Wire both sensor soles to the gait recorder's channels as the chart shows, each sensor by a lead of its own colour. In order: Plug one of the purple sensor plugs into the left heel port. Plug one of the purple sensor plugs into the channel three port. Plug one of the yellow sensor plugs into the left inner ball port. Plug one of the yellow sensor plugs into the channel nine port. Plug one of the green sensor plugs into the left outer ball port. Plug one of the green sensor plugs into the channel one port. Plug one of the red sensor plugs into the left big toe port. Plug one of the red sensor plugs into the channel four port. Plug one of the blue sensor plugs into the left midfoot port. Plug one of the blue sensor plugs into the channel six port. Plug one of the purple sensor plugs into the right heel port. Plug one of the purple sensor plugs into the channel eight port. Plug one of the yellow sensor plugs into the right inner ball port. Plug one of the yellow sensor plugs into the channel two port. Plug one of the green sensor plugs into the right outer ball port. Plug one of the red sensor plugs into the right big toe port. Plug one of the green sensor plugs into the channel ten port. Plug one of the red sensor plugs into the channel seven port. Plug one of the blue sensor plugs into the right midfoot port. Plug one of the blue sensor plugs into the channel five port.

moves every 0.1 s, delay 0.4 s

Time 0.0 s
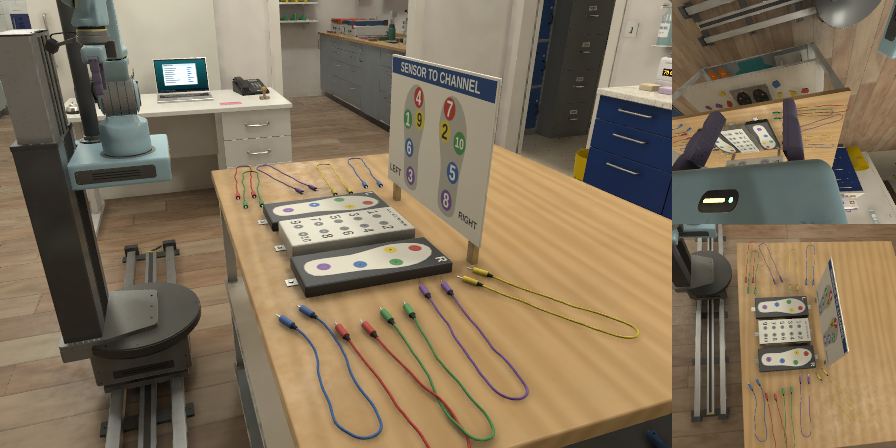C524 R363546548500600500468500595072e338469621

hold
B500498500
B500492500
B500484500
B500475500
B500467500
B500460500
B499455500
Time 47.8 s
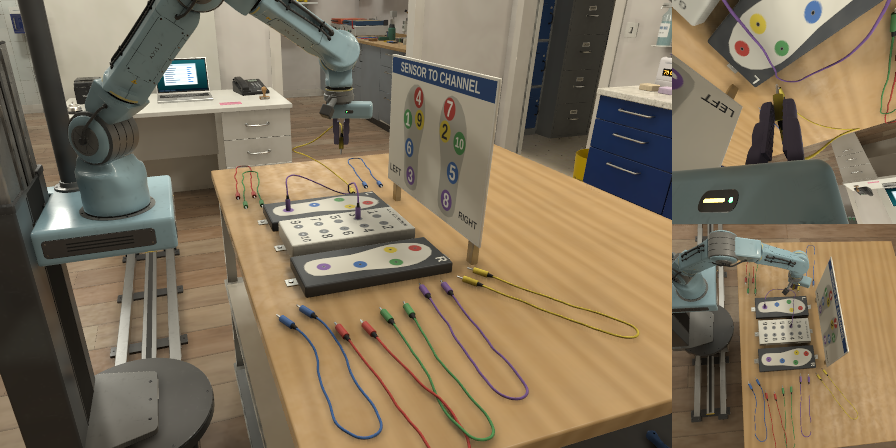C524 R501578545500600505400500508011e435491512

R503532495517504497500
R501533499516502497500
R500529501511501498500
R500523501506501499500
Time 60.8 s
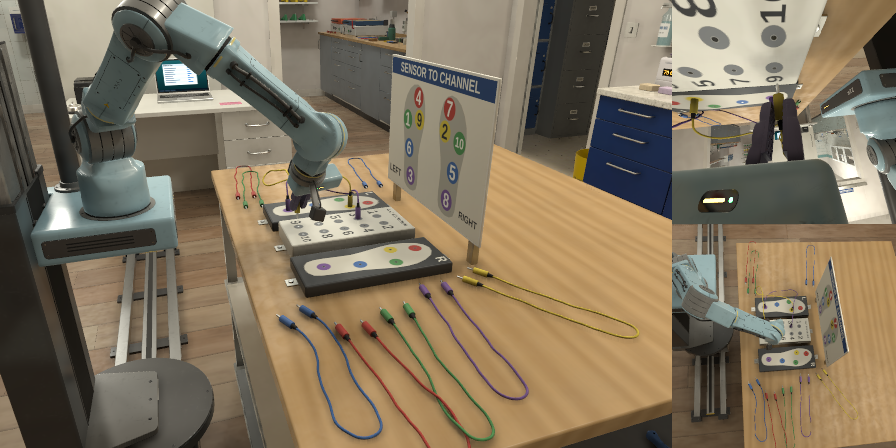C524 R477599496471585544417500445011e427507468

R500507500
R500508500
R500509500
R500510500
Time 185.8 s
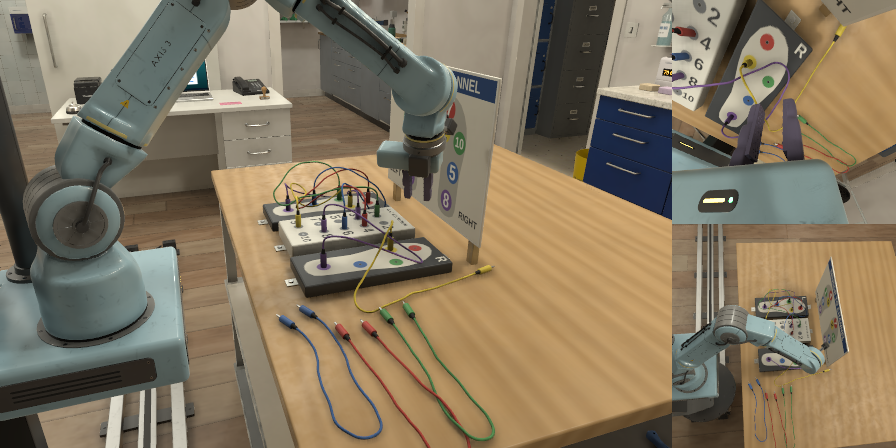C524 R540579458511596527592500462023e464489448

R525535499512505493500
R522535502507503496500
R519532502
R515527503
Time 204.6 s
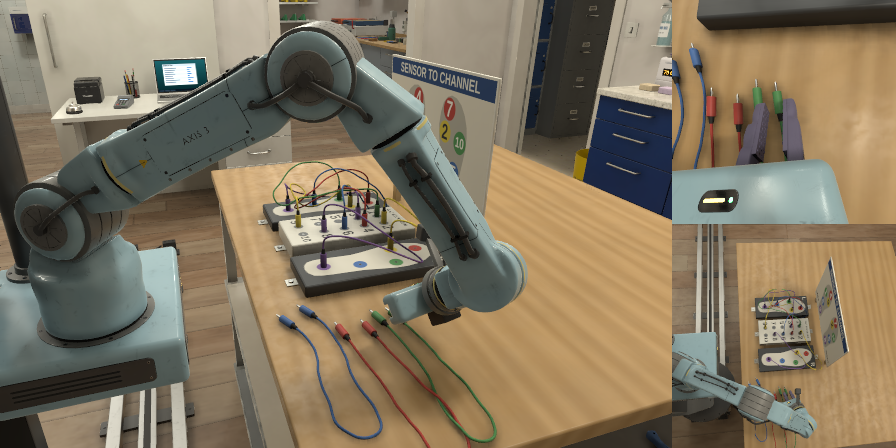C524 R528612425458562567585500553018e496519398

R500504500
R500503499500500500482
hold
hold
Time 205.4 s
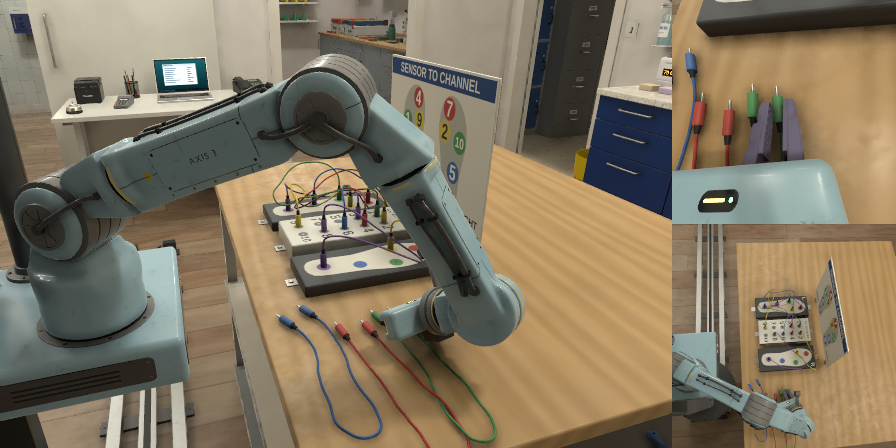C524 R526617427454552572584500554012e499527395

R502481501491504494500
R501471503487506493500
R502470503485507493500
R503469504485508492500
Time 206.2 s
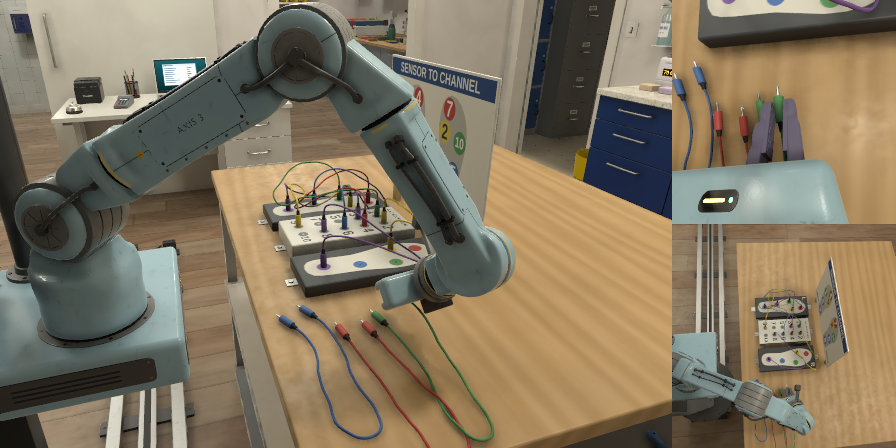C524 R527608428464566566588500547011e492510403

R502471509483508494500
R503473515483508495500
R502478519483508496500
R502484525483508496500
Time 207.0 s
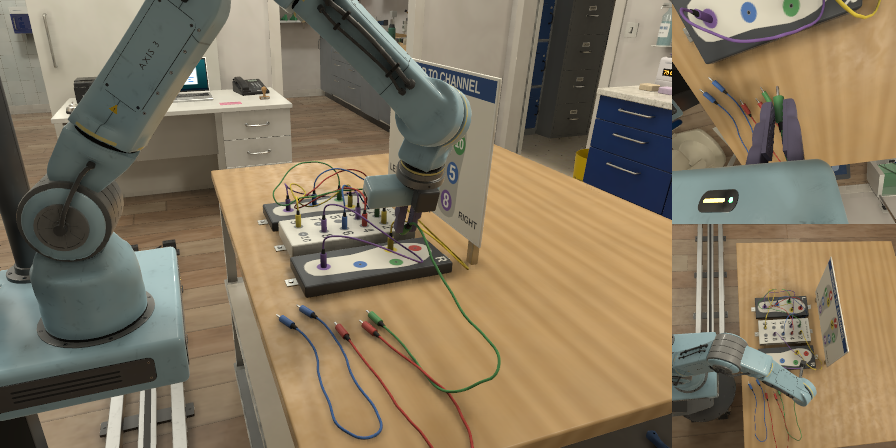C524 R529581435493596528597500523011e466485428

R501504531482508498500
R501509528482508499500
R500515524483508500500
R500523519483508500500
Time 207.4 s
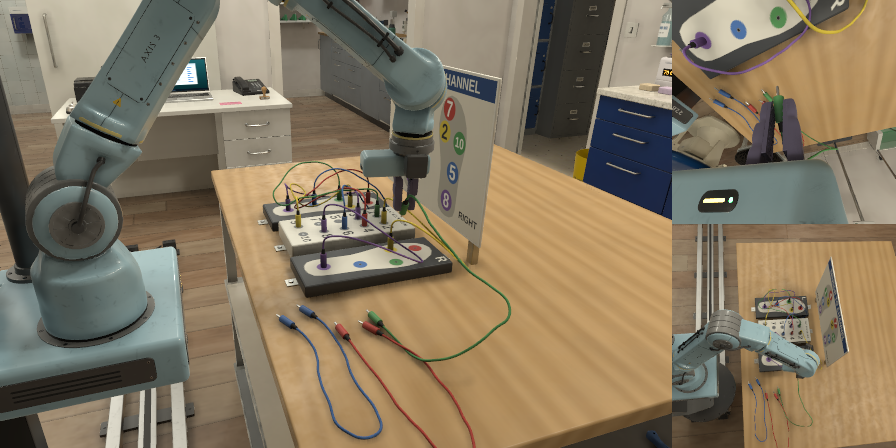C524 R530578448499600503599500511011e461485444

R500528512482508501500
R500531504482506501500
R499533500483504501500
R499530499488502501500
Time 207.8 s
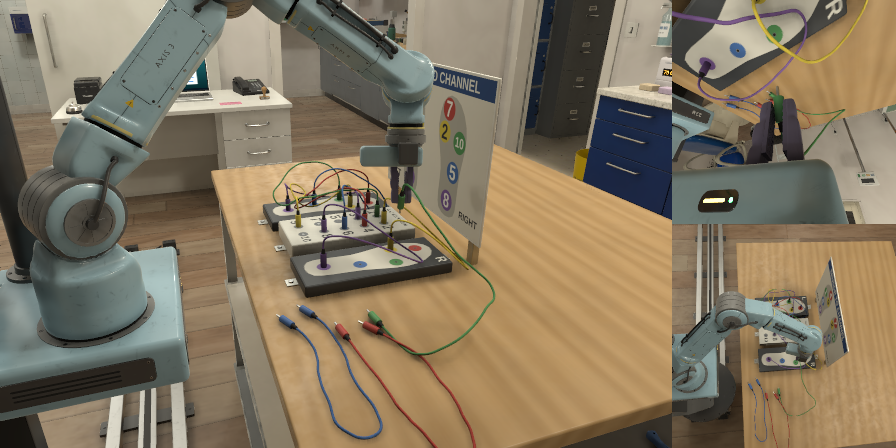C524 R530582460499597476600500499011e459493463

R500524499494500501500
R500513499
hold
hold
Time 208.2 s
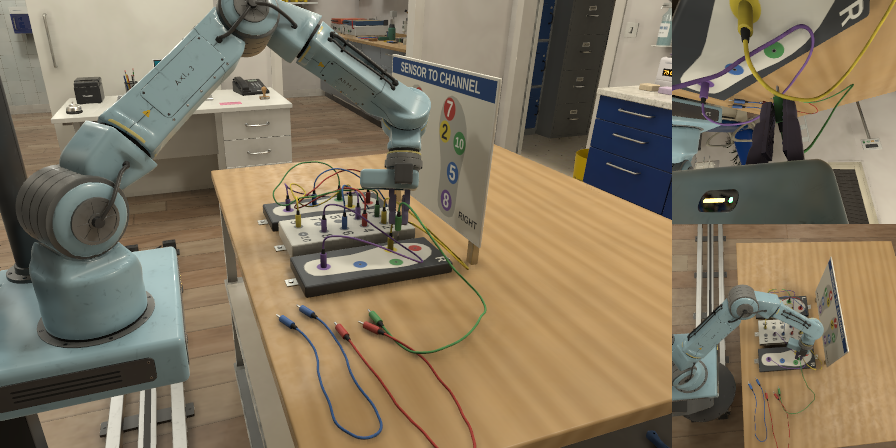C524 R530593463495589454599500490011e462509479

hold
R500506500
R500511499
R500512499
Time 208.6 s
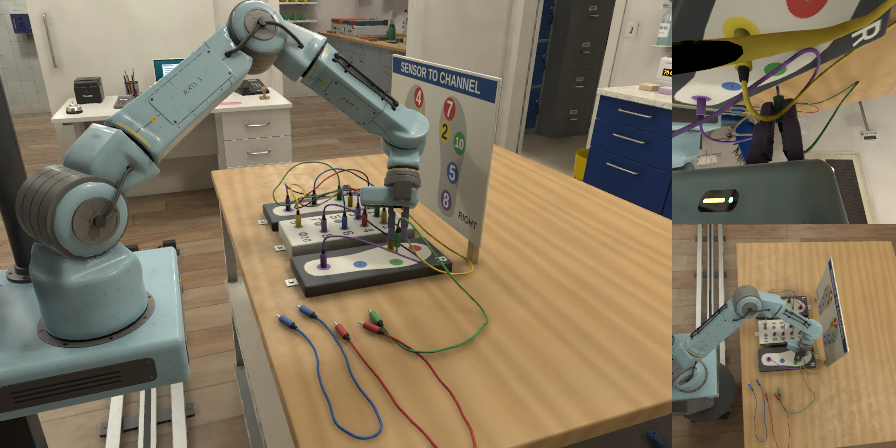C524 R530602463494585447599500489011e464515482

R500509500
R500507501
R500507500
R500509500
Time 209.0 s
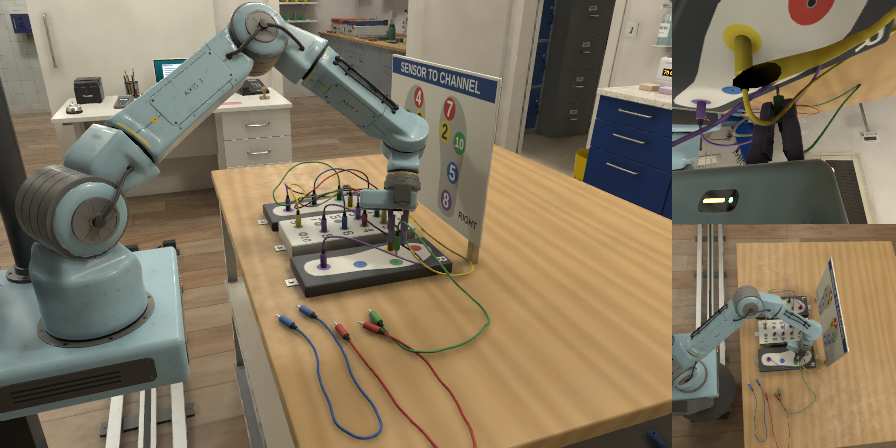C524 R529603463494585447599500489011e465516483

R500511499
R500512499
R500511499
R500510499
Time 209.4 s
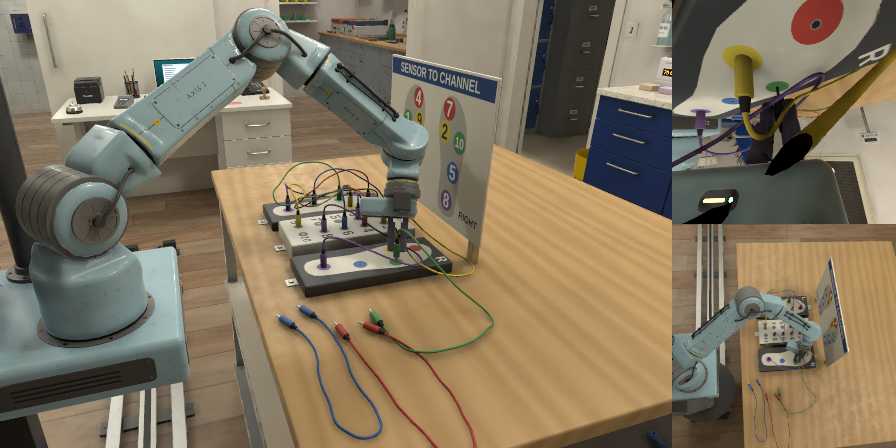C524 R530607463494585447599500489011e466518484

hold
R500503499
R500500499
R500499499
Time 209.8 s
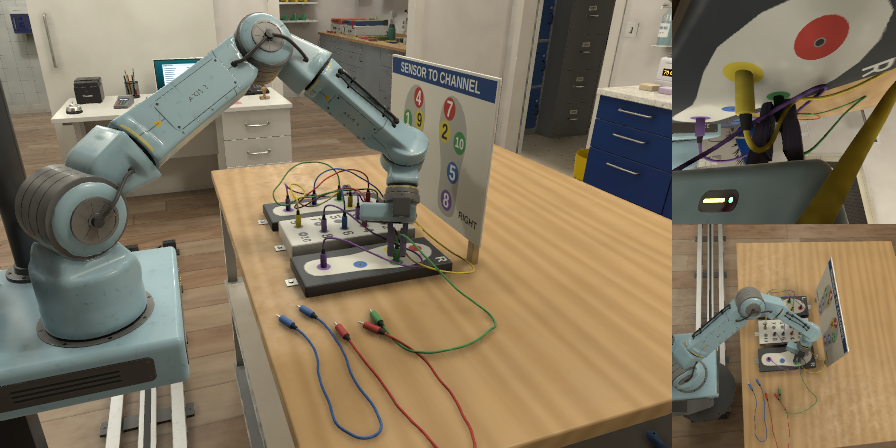C524 R530610463494585447599500489011e466520484

hold
hold
R500499499500500500513
hold
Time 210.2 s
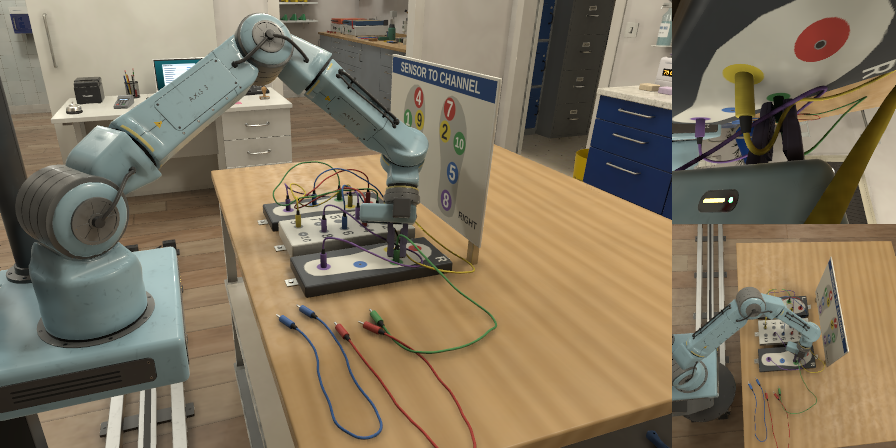C524 R530610463494585447599500489011e466520484

hold
hold
R501495501
R503486502
R503474502
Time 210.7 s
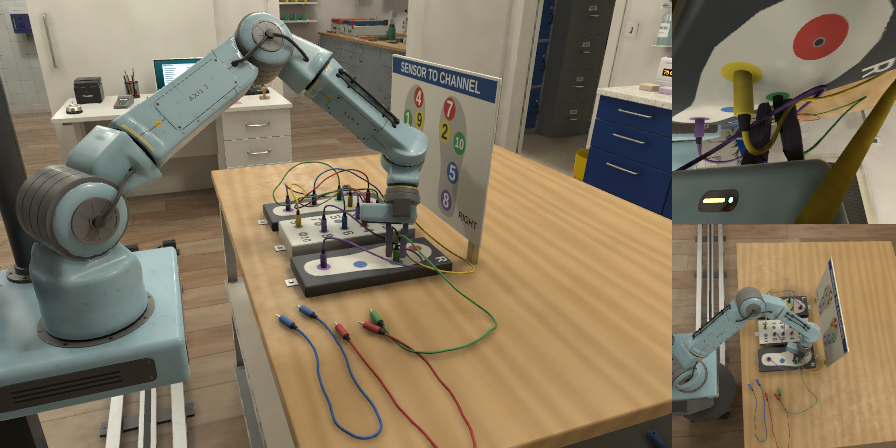C524 R530610463494585448599500489019e466519484

R503464501
R501458500
R500456499502498500500
R500461496506494500500
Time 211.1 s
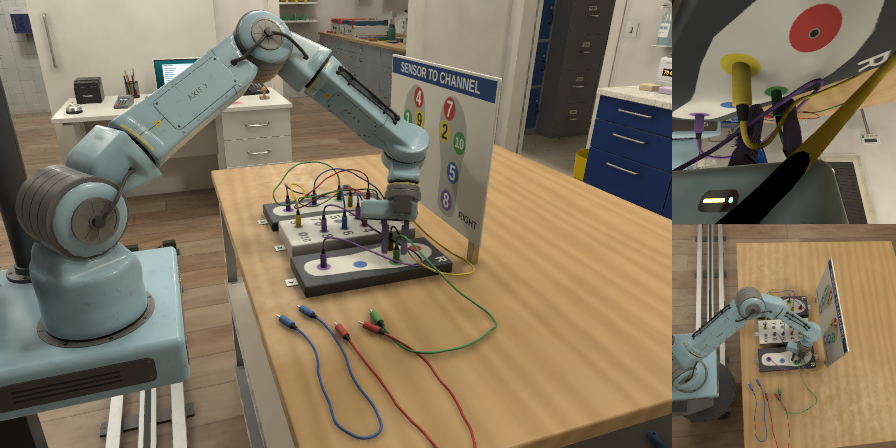C524 R530607463494585448599500489024e466518483

R500470489511490500500
R499480483513488500500
R498488478514488500500
R498493476514487501500
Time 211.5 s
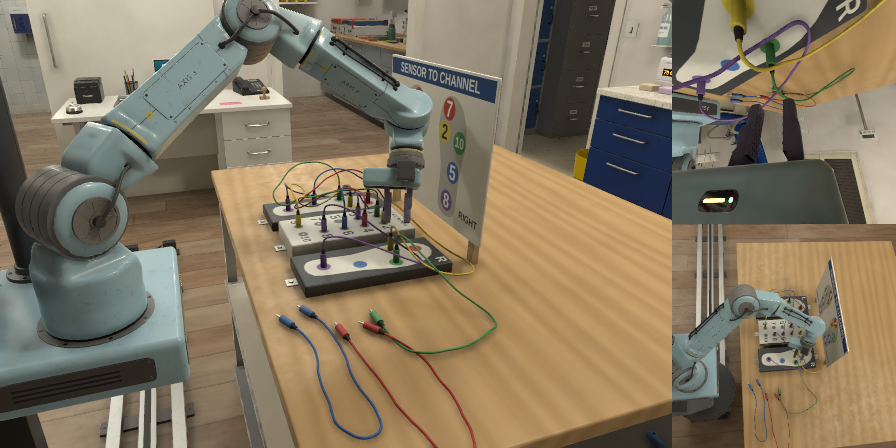C524 R531590463495586449600500490024e462509479

R498496474514487502500
R497499475514487502500
R497500474514487503500
R496501473513487504500
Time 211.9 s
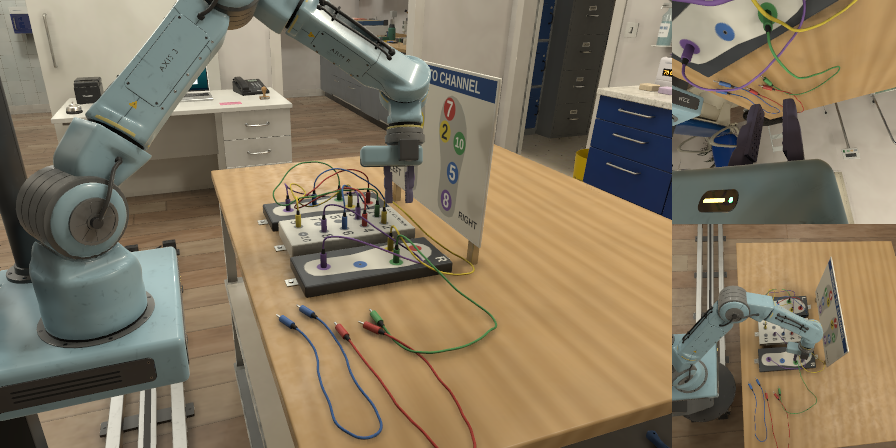C524 R530580457502594465600500507024e458494466

R496502474513487505500
R496505474513487505500
R496508475513488506500
R495512477513487507500
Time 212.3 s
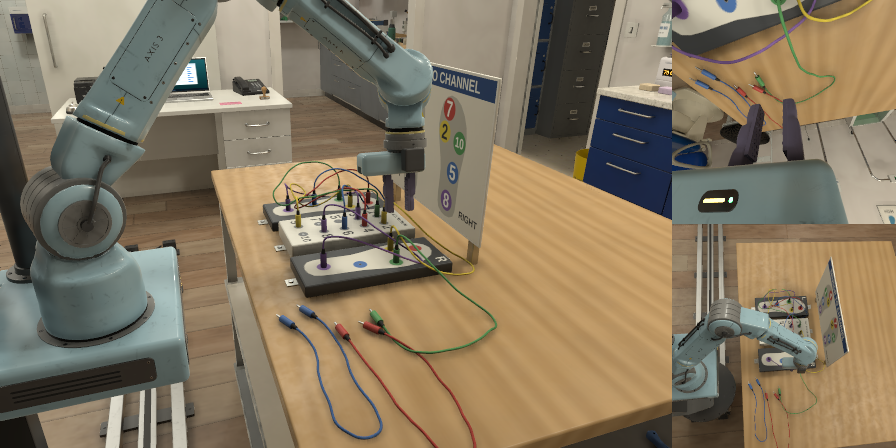C524 R529580445504599486596500527024e458485449

R495515479512487507500
R496519481512487508500
R496522483512487508500
R496524485511487509500
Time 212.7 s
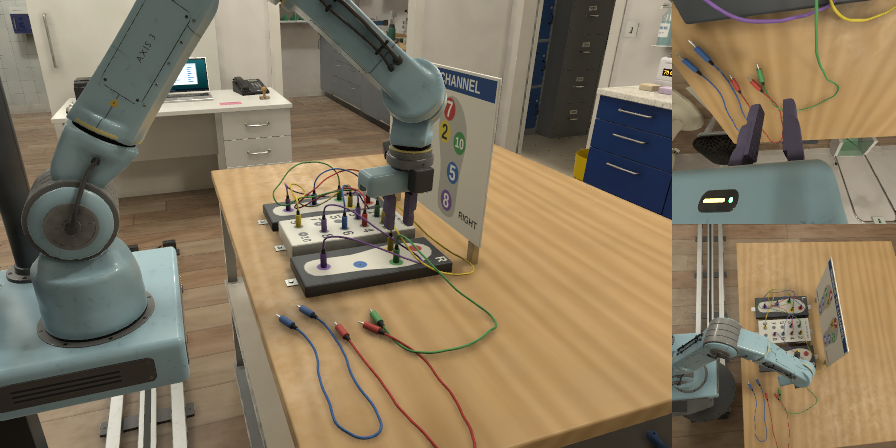C524 R528581435499600503590500543024e463483434

R496524486510487509500
R496524488510487510500
R496525488510487510500
R496524488509488510500
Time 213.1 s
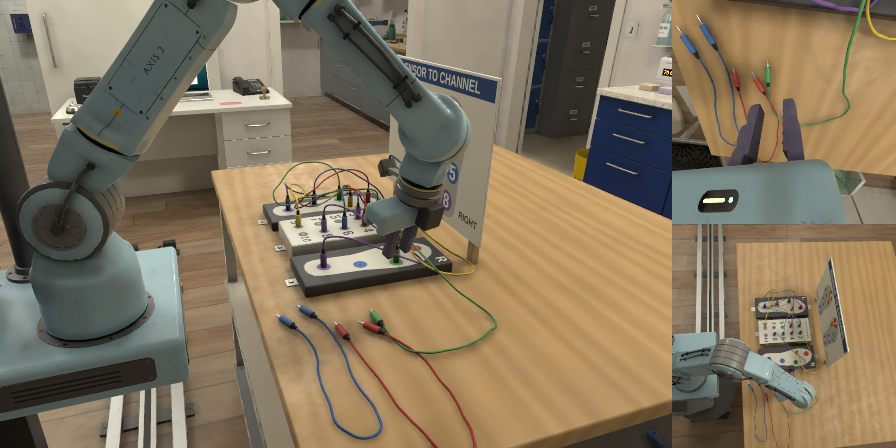C524 R525590426484596521579500562024e472488422

R496523488508488510500
R497518491506491508500
R499509496
R499501499500499501500
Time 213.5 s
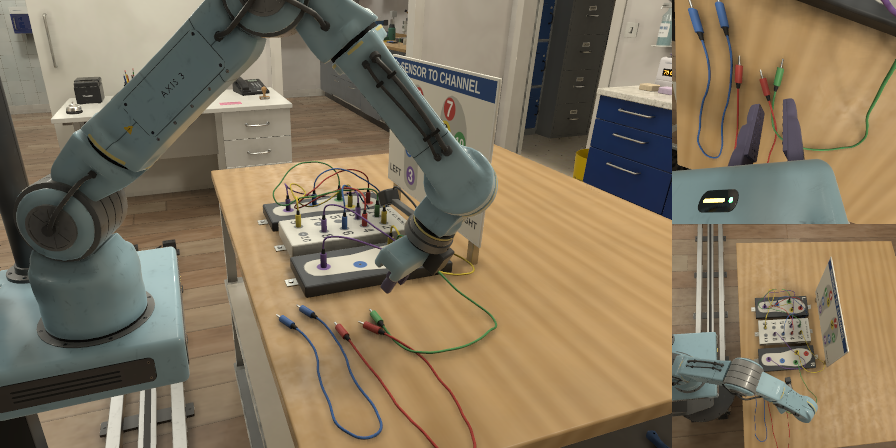C524 R524600420465588531565500576024e484499413

hold
hold
R492502505504502506505
R483504509508504512500
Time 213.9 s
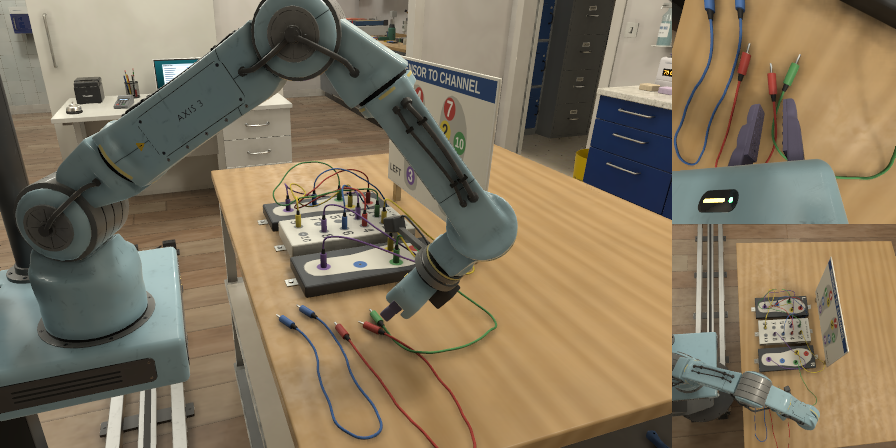C524 R523607416451581533555499584024e491508408

R480506509510505514500
R482505509510505513500
R485510508510505514500
R489514506510505513500
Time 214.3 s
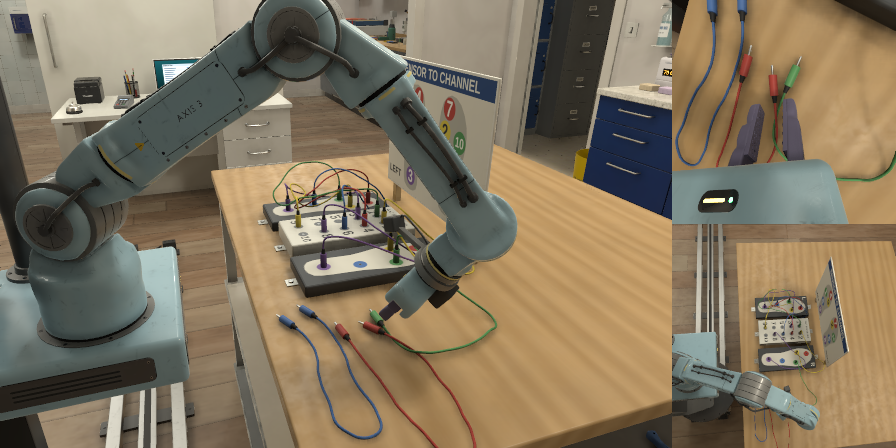C524 R521607417449579534555500583024e492509408

R493516504506503508500
R497515502502501502500
R503510503
R509504502
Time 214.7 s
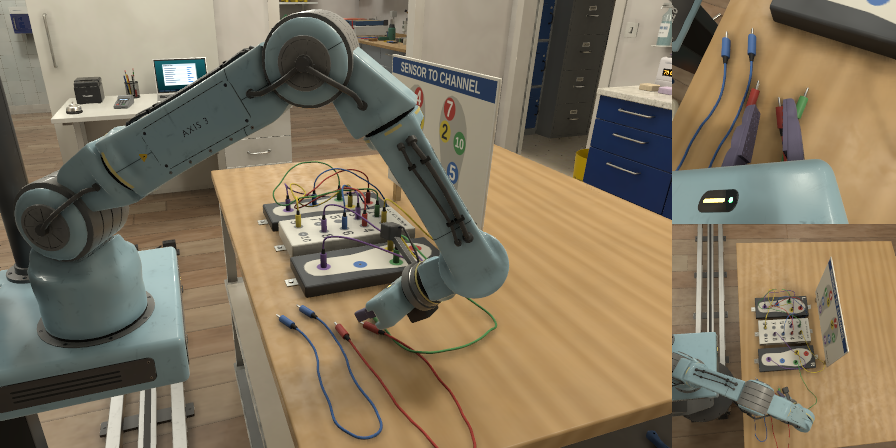C524 R513611421437561549562500579029e495516402

R510500499
R508501495
R506502492
R504502491
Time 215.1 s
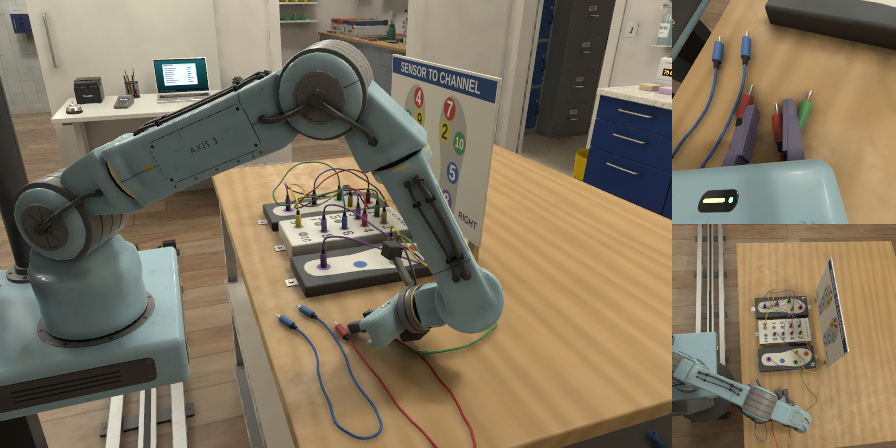C524 R512617422435553554564500577029e499523400

R501502492
R499503495
R498502498
R499503499
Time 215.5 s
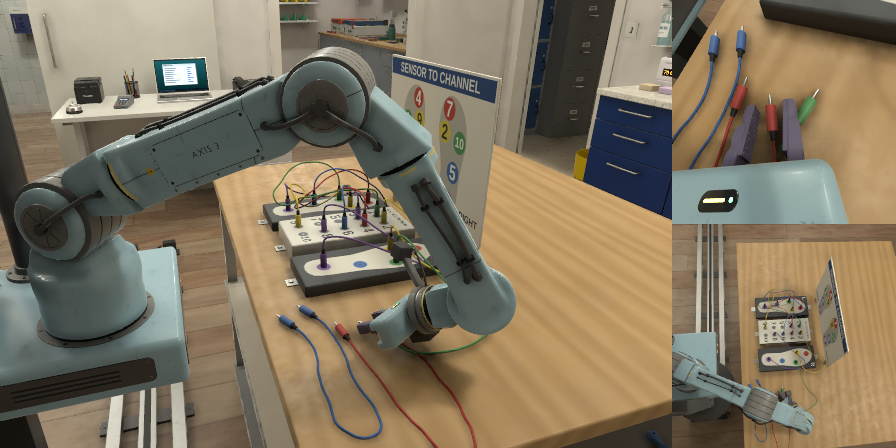C524 R515616421435553554564500577029e500525399

R499503500500500500472
hold
hold
R500503500
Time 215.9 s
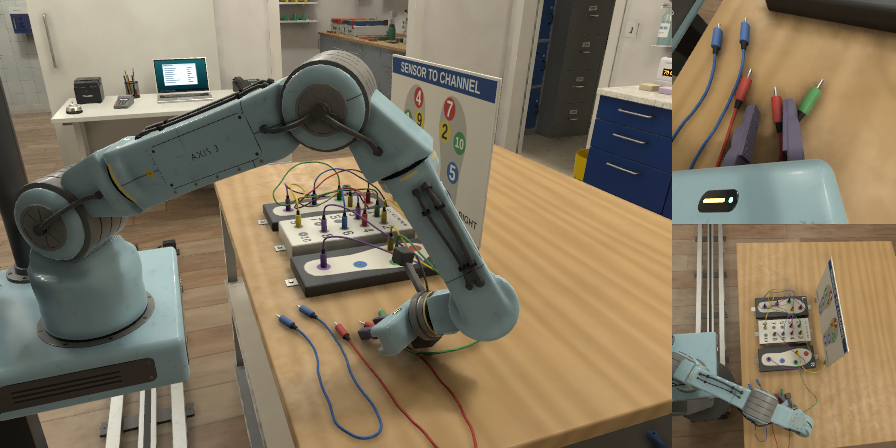C524 R516617419435553554564500577028e500526398

hold
hold
hold
hold
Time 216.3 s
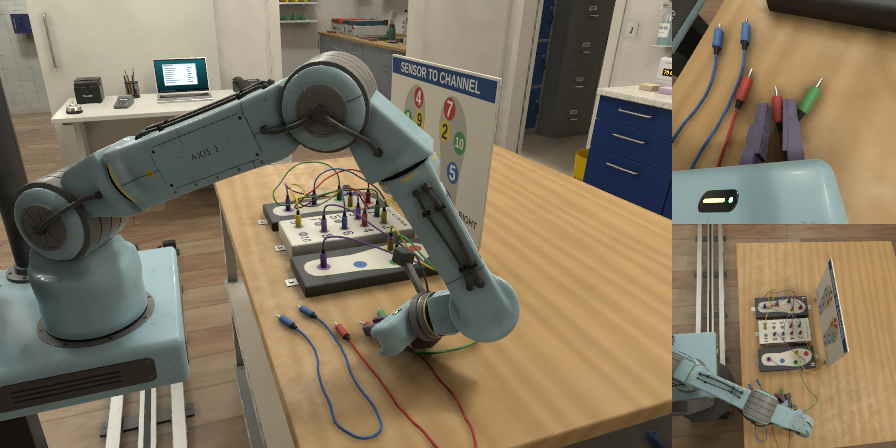C524 R515617419435553554564500577012e500526398

R500493501498495497500
R500483501496490494500
R501476502495487492500
R502475501494485491500
R502476503494484490500
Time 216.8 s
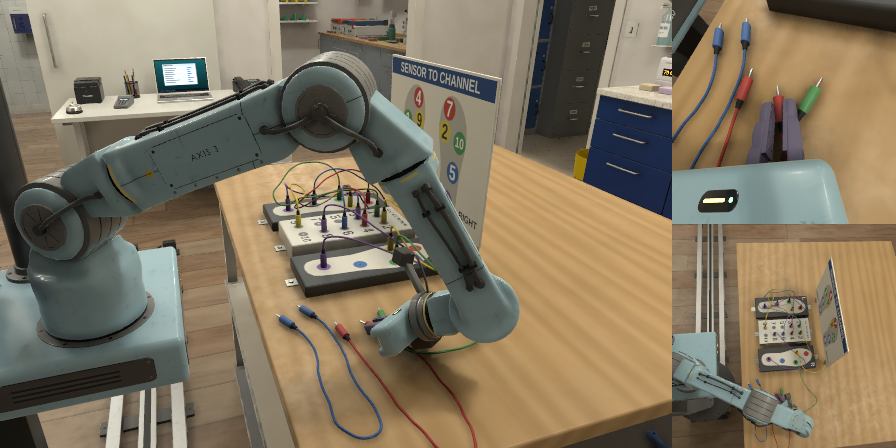C524 R515617419435553554564500577011e500526398

R502476503495484490500
R502476503496484490500
R503476504496484489500
R503476504497485489500
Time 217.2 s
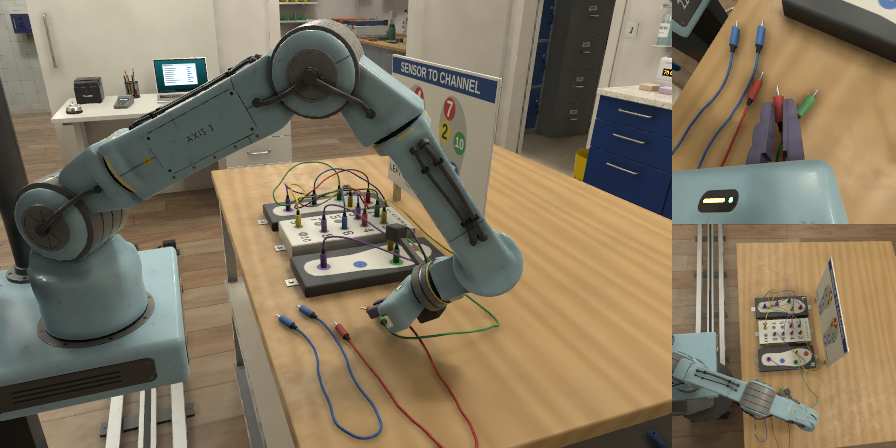C524 R516608419433563538549500587011e496516404

R504476504498484489500
R504476505498484489500
R504477507498485489500
R506479510500484488500
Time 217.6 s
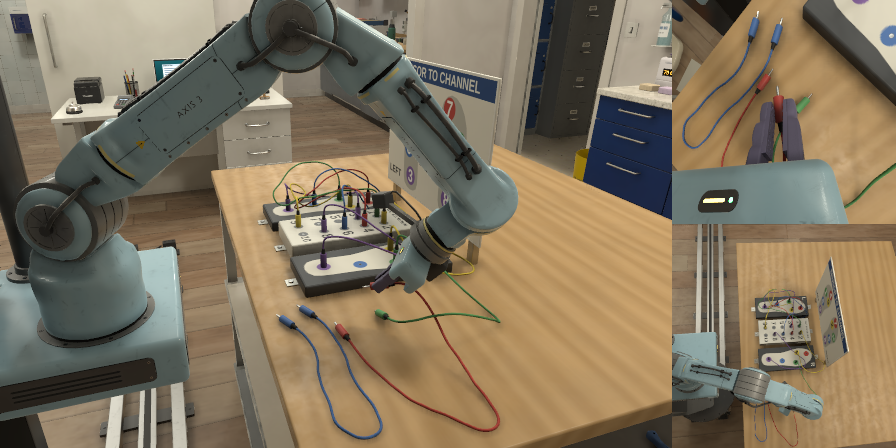C524 R517598420437576517526500596011e488505412

R507481513501484489500
R508483517501484489500
R508487520501485489500
R509491522502485489500
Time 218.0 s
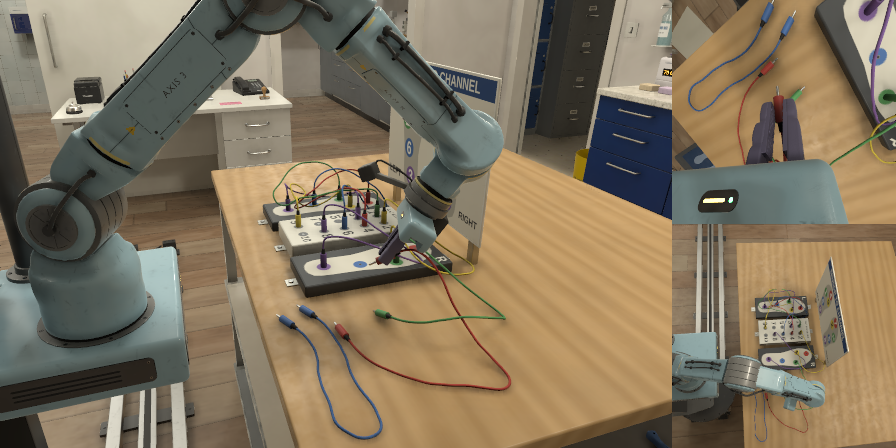C524 R518587423449586501503500600011e480495417

R510494524503484489500
R510497525504484489500
R510499526505484489500
R510500525506484489500
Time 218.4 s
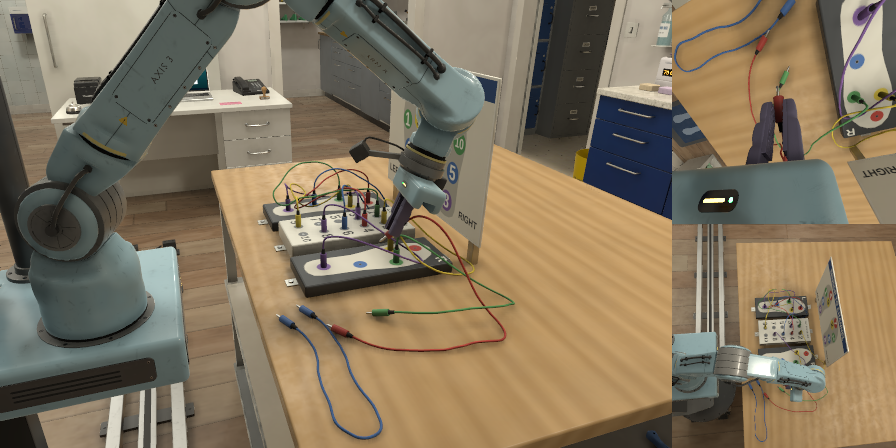C524 R521581429463593493482500598011e473489421

R510500526506484490500
R509500526506485490500
R510500526507485491500
R509500527508484491500
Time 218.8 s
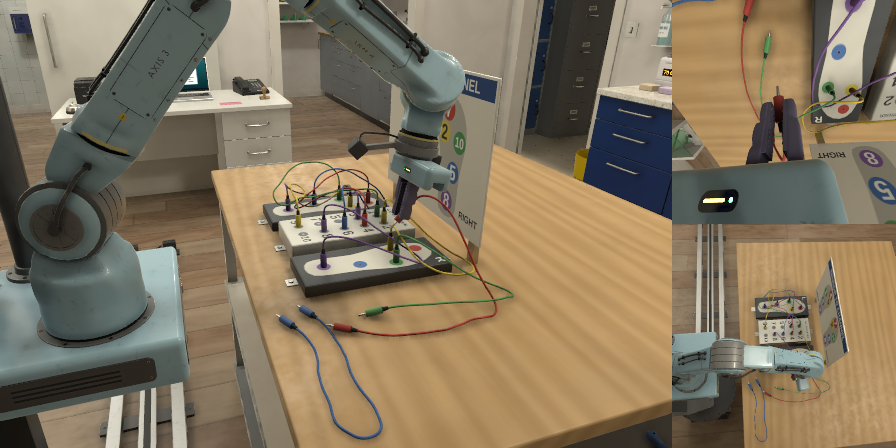C524 R525579439480598491459500591011e469486424

R510500527509484491500
R509500527509485492500
R509501526509485493500
R509504526509484493500
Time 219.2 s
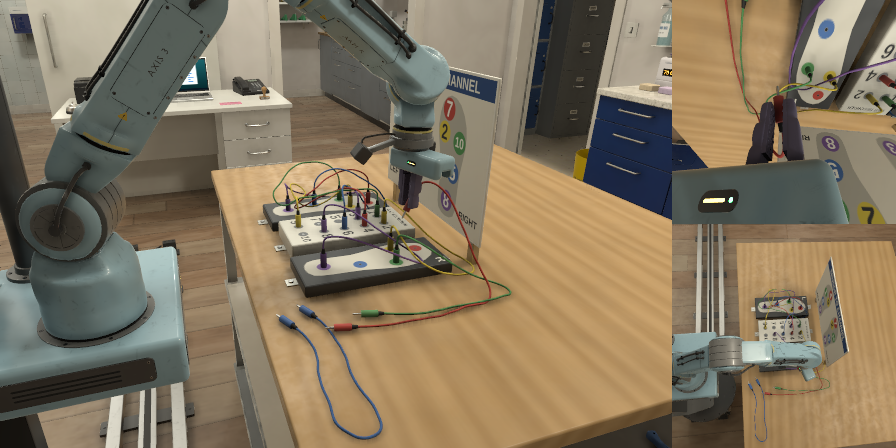C524 R530579452498600498436500577011e468485425

R508507525510484494500
R507512523511485494500
R506517520511485495500
R503520515511484496500
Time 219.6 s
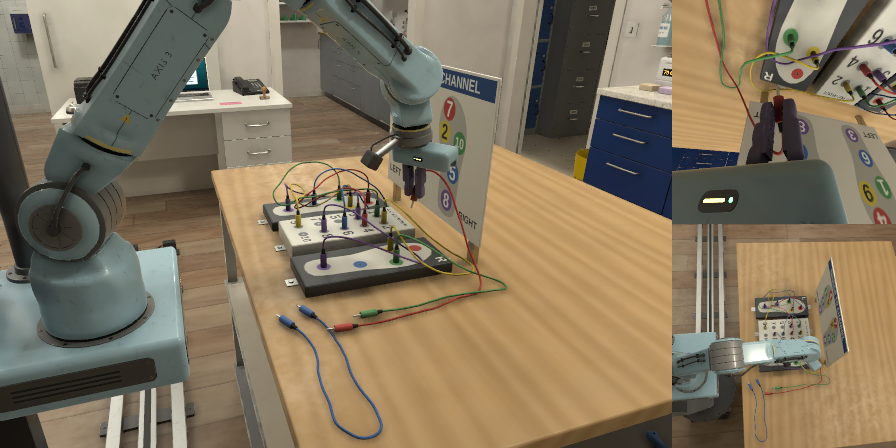C524 R534579464509599512420500559011e469486424

R502523511512485496500
R501528506513488496500
R500530504513492497500
R500528501510496498500
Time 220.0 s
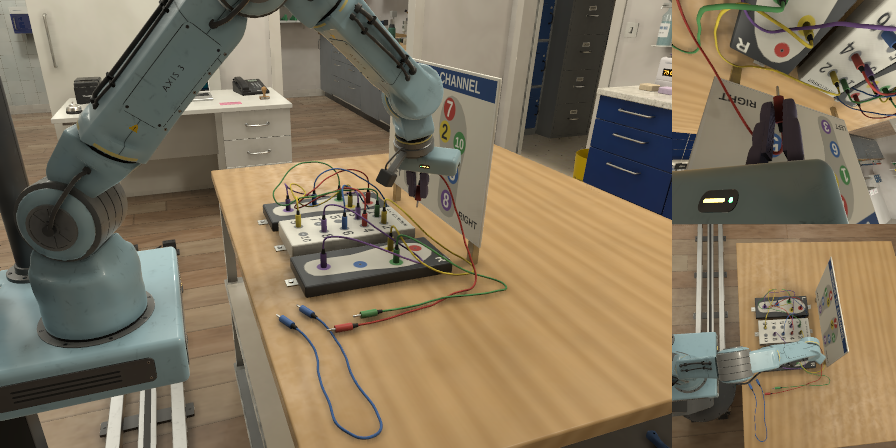C524 R537584474512595529408500539011e476491419

R500524500505499499500
R500514500502500500500
hold
hold
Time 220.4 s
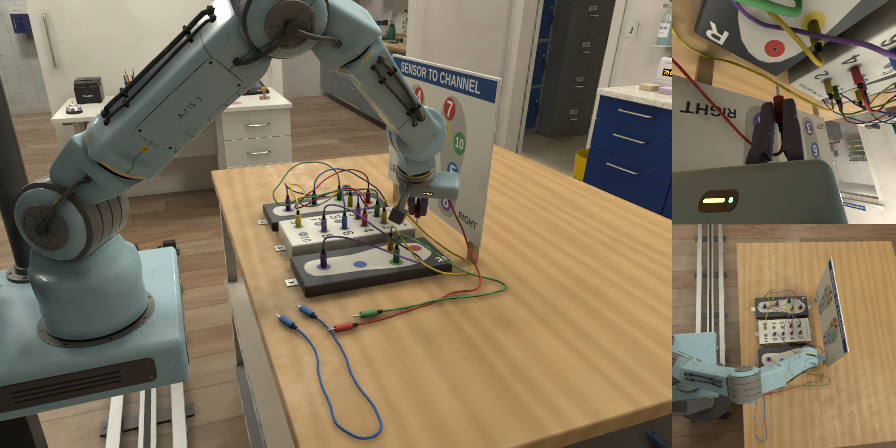C524 R538595478510587548402500521011e486502408

hold
R499507499
R499513499
R500512500
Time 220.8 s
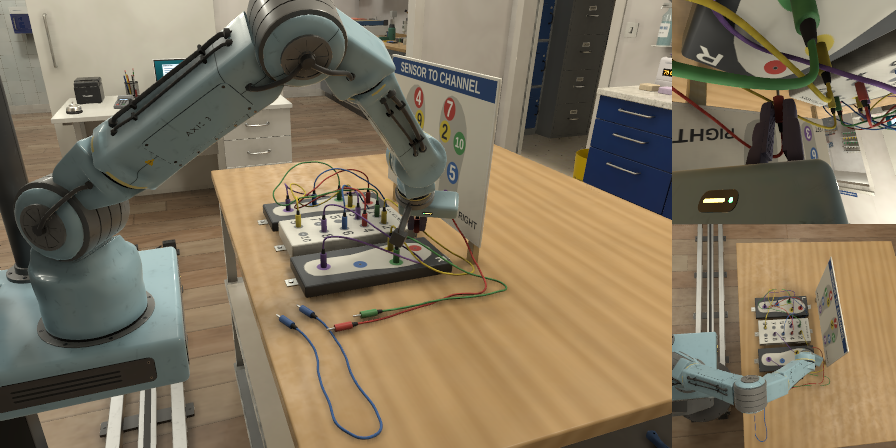C524 R538602478510585552402500520011e490507404

R500509500
R500507500
R500506500
R500504500
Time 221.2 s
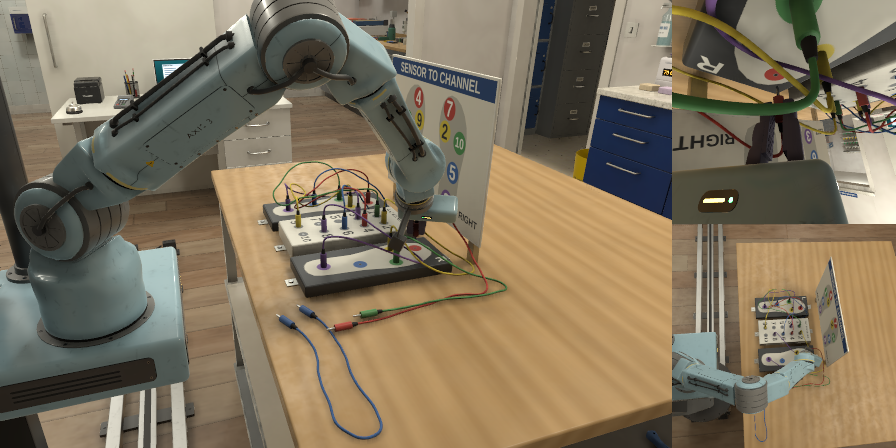C524 R538604477510585552402500520011e491509404

R500503500
hold
R500502500
hold
